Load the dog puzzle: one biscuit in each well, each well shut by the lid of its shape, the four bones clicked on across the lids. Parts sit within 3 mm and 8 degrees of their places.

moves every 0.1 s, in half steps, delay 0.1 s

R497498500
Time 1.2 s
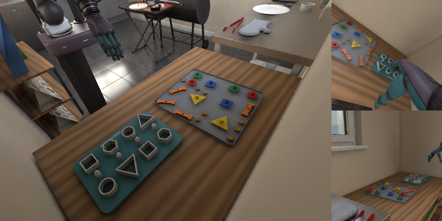C546 R443573408500600500564500423096t515488623i521606624m504606625r487607622l472604602e369469473

B502503500
B508510500
B515519500
B522528500
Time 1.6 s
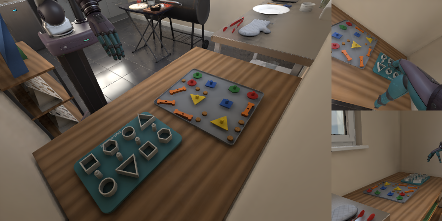C546 R445573408500600500564500423096t515488623i521606624m504606625r487607622l472604602e371469473

B529537500
B534543500
B537547500
B539550500
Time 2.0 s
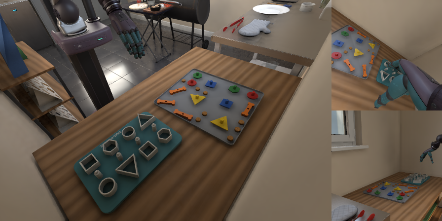C546 R468573409500600500564500423096t515488623i521606624m504606625r487607622l472604602e390469473

B539550500
B538549500
B535546500
B531540500
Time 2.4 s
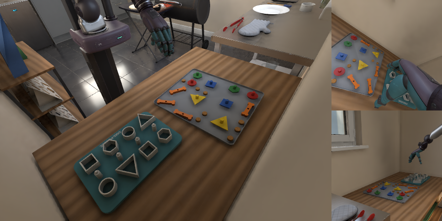C546 R496573410500600500564500423096t515488623i521606624m504606625r487607622l472604602e418469474

B526533500
B520526500
B513517500
B506507500
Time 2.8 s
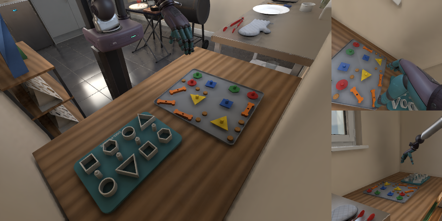C546 R513573410500600500564500423096t515488623i521606624m504606625r487607622l472604602e437469475

hold
hold
hold
hold
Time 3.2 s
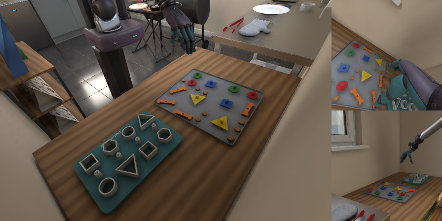C546 R513573410500600500564500423096t515488623i521606624m504606625r487607622l472604602e439469475

hold
hold
hold
Rm500499500
Ri498500500m500488501r500494501l500499500
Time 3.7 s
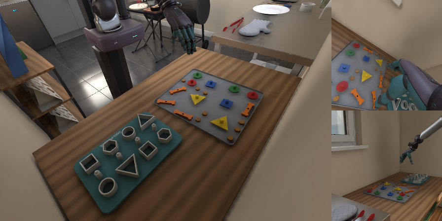C546 R514573410500600500564500423096t515488623i521606624m504606625r487607622l472604602e439469475

Ri496500500m500457488r500467498l502482507
Ri495500500m502442464r502438474l505451500
Rm502455454r502444453l507437475
Ri498500500m502479465r503468451l505455455
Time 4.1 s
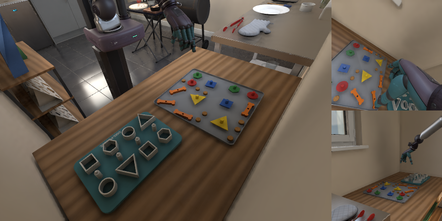C546 R514573410500600500564500423077t515488623i517605624m504554603r487557610l474570608e439469475

Rl503483458
Rm500498493r500499490l500499479
Rm500500495l501500496
R502496494t500510501i499490501r500501496l501501497
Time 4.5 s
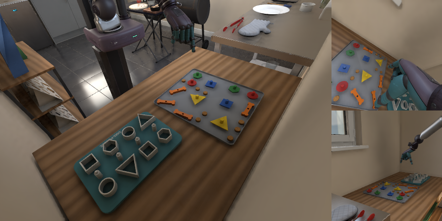C546 R514573410500600500564500423072t515488623i516605624m506543577r490539570l478538562e439469475

R513490478t500512501i499489501
R528480456t500514501i500487501l500501498
R543470432500502500500t500512500i500487500
R553462415t500513500i500487500
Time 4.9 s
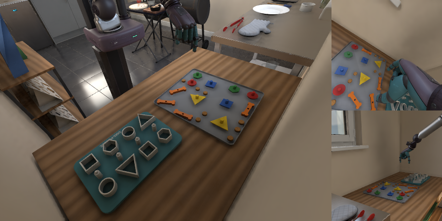C546 R518571405500600500564500423052t515501624i515592625m506544574r490540566l479539559e441469473

R559458407500504500500t500513500i500488500
R560458405t500512500i500488500
R561458406t500510500i500488500
R557462413500502497500t500509500i500495500
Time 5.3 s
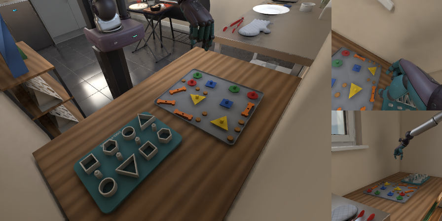C546 R529564389499600500562501422029t515516624i515576625m506544574r490540566l479539560e448474463

R545468429t500502500i500495500
R529478452498502499500t500502500
R515486476
Rt500506499i500494499m500500499r500500498l500500499
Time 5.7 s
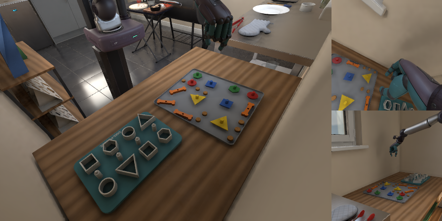C546 R537559377500600500561501421021t515521624i515570625m506544574r490540566l479539560e454480454

Rt500501500i500498500m501500500r501500500l501500500
Rt500505499i500494499m500500499r500500499l500500499
Rt500499500i500502500m500500501r500500501l500500501
hold
hold
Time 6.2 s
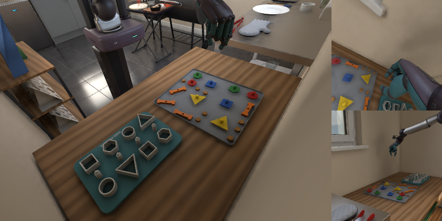C546 R537559376500600500561500421014t515525624i515566625m506543573r490540565l478539559e455481453

R494498501
hold
hold
hold
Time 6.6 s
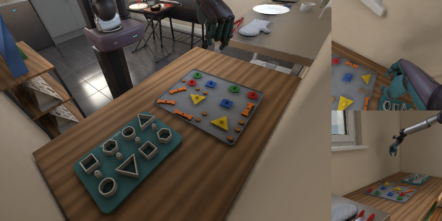C546 R537559376500600500561500421018t515524624i515569625m506543574r490540566l478539560e455481453

hold
R497502500
R497512500e500516497
R497524500e500528497
R497538500e500542497
R497546500e501548498
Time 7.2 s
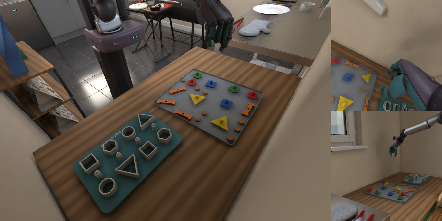C546 R537561376500600500561500421018t515524624i515569625m506543574r490540566l478539560e455483453

R497558500e502552497
R497556500e502552497
R497552500e501550498
R494546501e500550500
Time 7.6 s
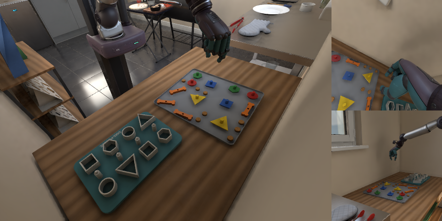C546 R537569376500600500561500421018t515524624i515569625m506543574r490540566l478539560e455492453

R494546501e500552500
R497552500e501554498
R497550500e501554498
R497550500e501554498
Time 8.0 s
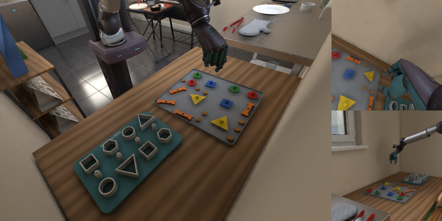C546 R537580376500600500561500421018t515524624i515569625m506543574r490540566l478539560e455501453

R497548500e501554498
R497550500e501554498
R497552500e501554498
R497552500e501554498
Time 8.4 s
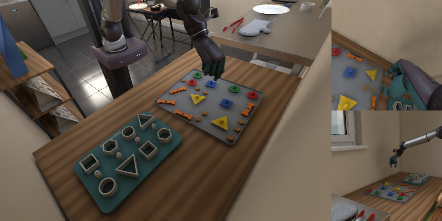C546 R537589376500600500561500421018t515524624i515569625m506543574r490540566l478539560e455510453

R497552500e501554498
R497550500e501552498
R497548500e501550498
R497546500e501550498
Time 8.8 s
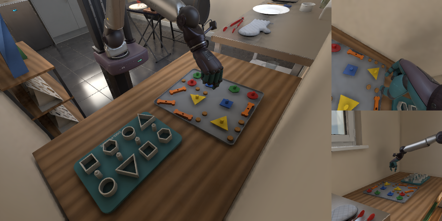C546 R537599376500600500561500421018t515524624i515569625m506543574r490540566l478539560e455520453

R497546500e501550498
R497542500e500550500
R499534502e499548502
R499520502e499534502
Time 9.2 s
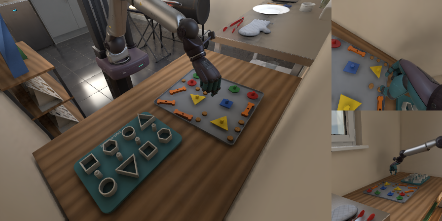C546 R537607376500600500561500421018t515524624i515569625m506543574r490540566l478539560e455529453

hold
hold
hold
R497502500
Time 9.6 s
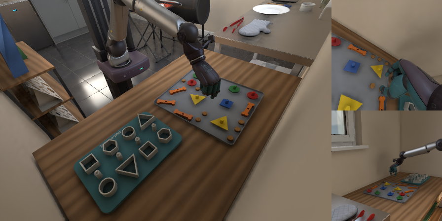C546 R537610376500600500561500421018t515524624i515569625m506543574r490540566l478539560e455533453

hold
hold
R495516497
R493534495
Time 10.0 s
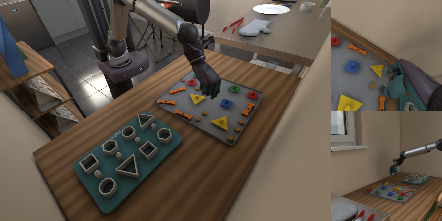C546 R537610376500600500561500421018t515524624i515569625m506543574r490540566l478539560e455533453

R493548495
R497552498
R497552500
R497552500
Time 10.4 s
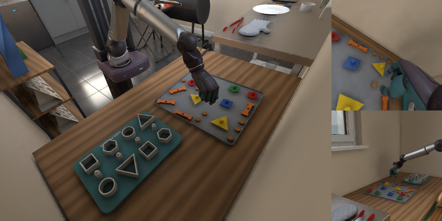C546 R537619375500600500561500421018t515524624i515569625m506543574r490540566l478539560e456534452

R497544500501502498500
R499536502
R499522502
R499514502
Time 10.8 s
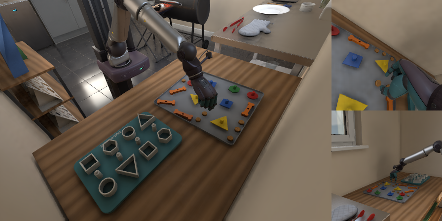C546 R537627376500600500560500420018t515524624i515569625m506543574r490540566l478539560e458536450

hold
hold
hold
R497514500
R496530502
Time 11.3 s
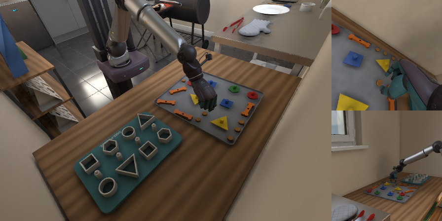C546 R537628376500600500560500420018t515524624i515569625m506543574r490540566l478539560e459537450

R496538502
R496532502
R497520500
hold
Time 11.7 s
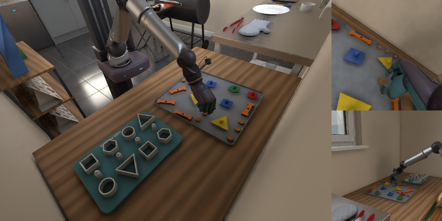C546 R537633376500600500560500420018t515524624i515569625m506543574r490540566l478539560e461539449

hold
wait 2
R497502500
R497506500
R497510500
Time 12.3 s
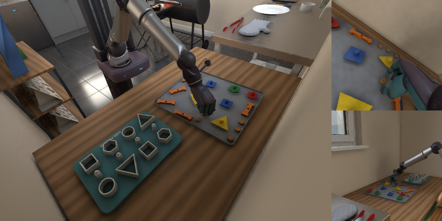C546 R536635376500600500560500420018t515524624i515569625m506543574r490540566l478539560e461539448

R499510502
R499510502
R497510500
R497510500
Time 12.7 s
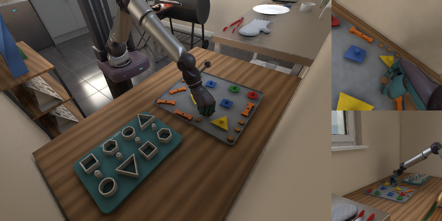C546 R537637376500600500560500420018t515524624i515569625m506543574r490540566l478539560e462540448

R497510500
R497498500
Rt500505500i500497500m500500499r500500499l501500499
Rt501509499i501492499m500500497r500500497l501500497
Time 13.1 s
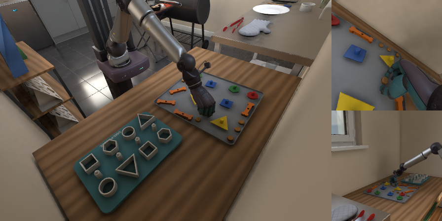C546 R537637376501600500560500420018t515524624i516569625m506543574r490540566l478539560e462540448

Rt501511498i501490498
Rt501509498i501492498m500500497r500500497
Rt500508498i500492498m500500497r500500497l501500498
Rt500506499i500494499m500500497l501501498
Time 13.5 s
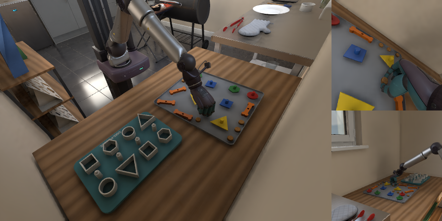C546 R536638376500600500560500420009t516530623i516564624m506543571r490540563l479539557e462540448

Rt499497501i499503501m500500497r500500497l501500498
R497496500r500501498l500501498
Rm500500501r500501501l500500501
Rt500496500i500503500m500500503r500500503l500500502
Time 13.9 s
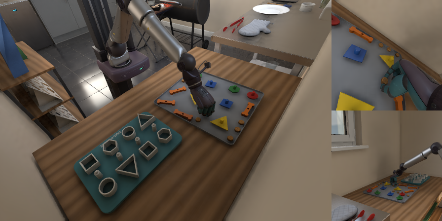C546 R536637376500600500560500420011t515528624i515565625m506544568r490540560l479540555e462540448

Rt500496500i500504500l500499503
Ri500503500m500500502r500500502
Rm500500502r500500502l500500502
Rm500500502r500500502l500500502
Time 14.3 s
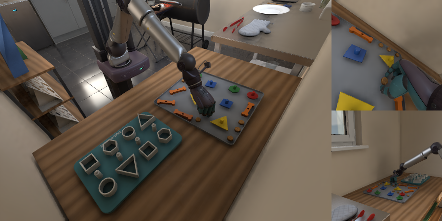C546 R536637376500600500560500420018t515524624i515570625m506543571r490540564l479539558e462540448

Rm500500502r500500502
Rt500505500i500495500m500500503
R497500500m500500502
hold
Rt500504500i500495500
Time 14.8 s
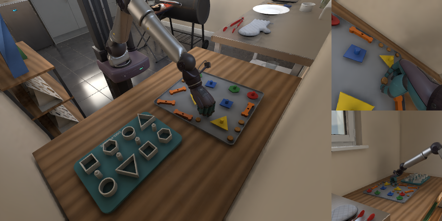C546 R536637376500600500560500420012t515528624i515566625m507543574r490540566l479539559e462540448

R497500500t500504500i500495500
Ri500495500
Rt500503499i500496499
Rt501507498i501492498m500500498r500500498l500500498
R497492500t501511497i502489496m500500497r500500497
